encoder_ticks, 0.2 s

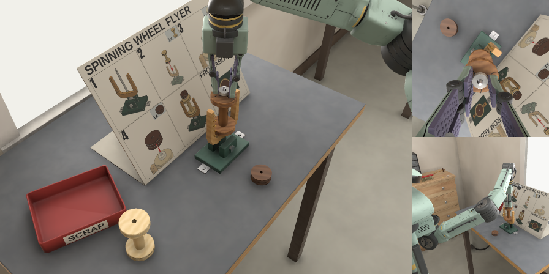R joints 51 116 -79 75 113 -106 -90, 768 -82 210, 0 0 -100, 86 51 0, 22. Torso joints 614. Base. Camera 409 510 763, 40 -58 -72, -83 -56 -1
2627,3366,1147,2907,3337,843,1022,22,614,0,0,2048

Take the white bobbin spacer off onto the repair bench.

2621,3384,1158,2876,3345,819,1007,12,615,0,0,2048
